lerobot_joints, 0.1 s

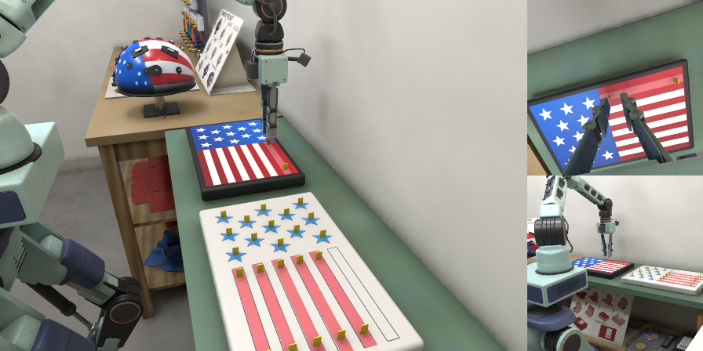R joints -40 47 -38 85 32 59 -6, 575 145 85, -1 -1 -100, 0 -100 1, 24. Torso joints 343. Base. Camera 331 -677 442, 23 84 -50, 96 -27 -1
{"j1.pos": -39.7, "j2.pos": 47.4, "j3.pos": -38.4, "j4.pos": 85.1, "j5.pos": 31.8, "j6.pos": 59.1, "j7.pos": -6.3, "grip.pos": 17, "t1.pos": 342.5, "forward.pos": 0.0, "left.pos": 0.0, "turn_left.pos": 0.0}

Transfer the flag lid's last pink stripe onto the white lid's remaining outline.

{"j1.pos": -40.1, "j2.pos": 48.4, "j3.pos": -37.9, "j4.pos": 84.5, "j5.pos": 32.6, "j6.pos": 58.5, "j7.pos": -5.6, "grip.pos": 17, "t1.pos": 342.5, "forward.pos": 0.0, "left.pos": 0.0, "turn_left.pos": 0.0}
